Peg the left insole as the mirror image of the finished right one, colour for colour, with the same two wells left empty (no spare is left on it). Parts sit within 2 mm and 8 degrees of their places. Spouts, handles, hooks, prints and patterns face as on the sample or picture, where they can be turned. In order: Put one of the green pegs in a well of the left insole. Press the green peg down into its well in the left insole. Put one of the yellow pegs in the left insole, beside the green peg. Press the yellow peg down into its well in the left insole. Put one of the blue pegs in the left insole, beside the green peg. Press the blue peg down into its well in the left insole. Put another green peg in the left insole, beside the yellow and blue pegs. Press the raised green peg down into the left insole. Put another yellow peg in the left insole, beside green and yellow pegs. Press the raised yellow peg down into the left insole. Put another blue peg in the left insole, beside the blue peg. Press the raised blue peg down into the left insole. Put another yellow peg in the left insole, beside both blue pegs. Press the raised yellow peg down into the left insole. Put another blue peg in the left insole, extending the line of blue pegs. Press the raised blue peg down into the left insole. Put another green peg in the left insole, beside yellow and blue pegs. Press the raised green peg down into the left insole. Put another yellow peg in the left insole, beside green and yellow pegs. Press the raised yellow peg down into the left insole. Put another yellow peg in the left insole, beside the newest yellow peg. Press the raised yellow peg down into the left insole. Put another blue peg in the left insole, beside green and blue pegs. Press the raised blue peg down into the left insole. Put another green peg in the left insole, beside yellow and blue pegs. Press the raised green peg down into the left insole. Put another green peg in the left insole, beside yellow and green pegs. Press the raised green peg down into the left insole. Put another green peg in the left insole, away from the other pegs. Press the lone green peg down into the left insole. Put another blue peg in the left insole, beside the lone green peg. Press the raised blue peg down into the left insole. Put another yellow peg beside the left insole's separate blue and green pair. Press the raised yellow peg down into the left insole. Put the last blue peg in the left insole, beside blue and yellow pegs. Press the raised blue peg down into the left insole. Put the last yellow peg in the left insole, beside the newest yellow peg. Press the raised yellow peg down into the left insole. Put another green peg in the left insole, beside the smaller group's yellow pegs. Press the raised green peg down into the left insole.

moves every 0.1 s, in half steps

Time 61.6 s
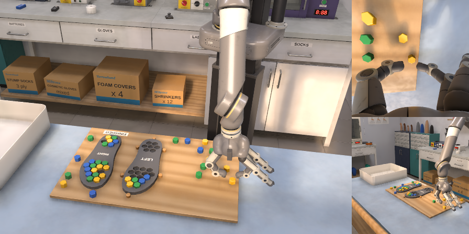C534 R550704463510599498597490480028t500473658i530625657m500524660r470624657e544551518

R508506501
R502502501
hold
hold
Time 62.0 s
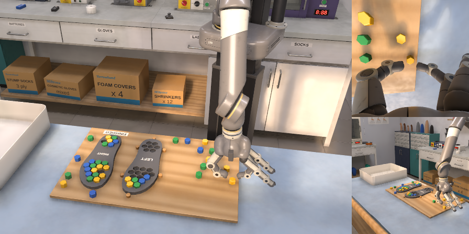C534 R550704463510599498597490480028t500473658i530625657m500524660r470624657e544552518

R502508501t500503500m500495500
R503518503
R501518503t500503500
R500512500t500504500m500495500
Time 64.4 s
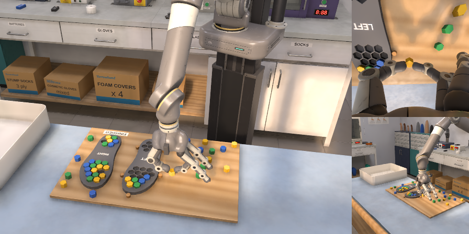C534 R498700465507600499598493482013t500479658i530616664m500515660r470615664e519555525

R392500503501500503500e456526509
R397500502501498503500e461528507
R420502502
R444502503499500504500
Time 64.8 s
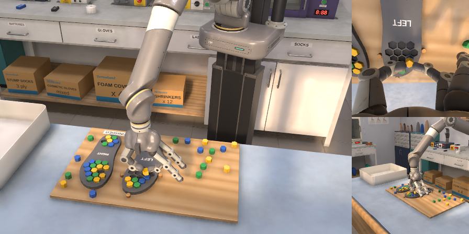C534 R478700466506600499598494483013t500479658i530616664m500515660r470615664e509561527

R466502500
R479502499
R489506500
R496510500
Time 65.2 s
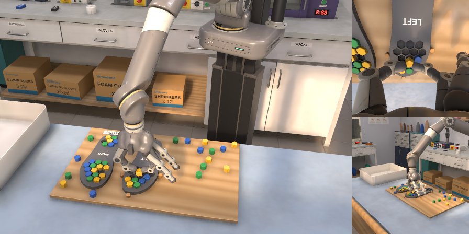C534 R473701466505600499598495483013t500479658i530616664m500515660r470615664e507563527

hold
hold
R500498500500498500500
hold
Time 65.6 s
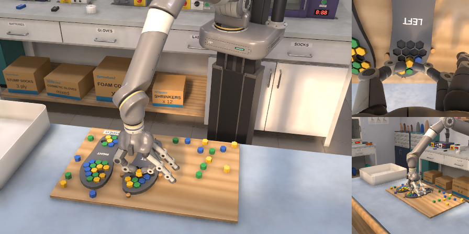C534 R473702466505600499599495484013t500479658i530616664m500515660r470615664e507564527

R500500500
hold
R503504499
R503508499
R503512499
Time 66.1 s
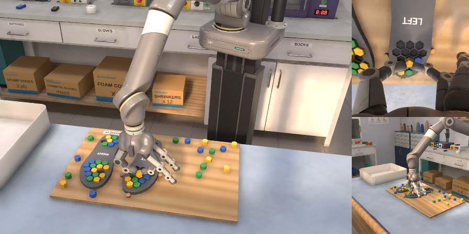C534 R474703465505600499599495484013t500479658i530616664m500515660r470615664e507564527

R500512500
R500512500
R500512500
hold
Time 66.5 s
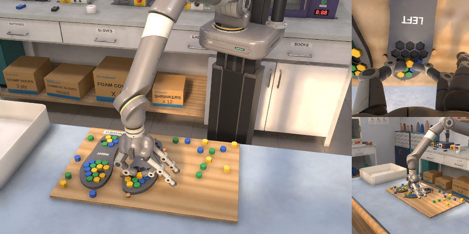C534 R474705465505600499599495484013t500479658i530616664m500515660r470615664e506566526

hold
Rt500501500m500497499
R500502500m500499500
R500500500t500499500m500501500
R500496500t500498500m500502500
R502490501t500496500m500504500
R504484500501500498500t500497500i500502498m500506500r500503498
